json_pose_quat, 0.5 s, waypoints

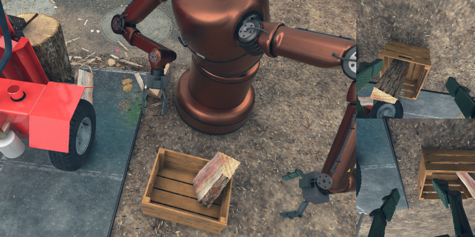R 516 41 380, 38 40 -83, -82 56 -11, 80. L 361 708 443, 21 -29 -93, 80 60 0, 138. Camera 945 672 1416, -40 -42 -82, -79 61 7
{"right": {"position": [0.516, 0.041, 0.380], "rotation": [0.276, -0.461, 0.839, 0.089], "gripper": 0.080}, "left": {"position": [0.361, 0.708, 0.443], "rotation": [0.162, 0.439, 0.880, -0.083], "gripper": 0.138}}

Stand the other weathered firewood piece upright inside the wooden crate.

{"right": {"position": [0.537, -0.140, 0.317], "rotation": [0.317, -0.183, 0.931, 0.017]}, "left": {"rotation": [0.161, 0.439, 0.880, -0.082]}}
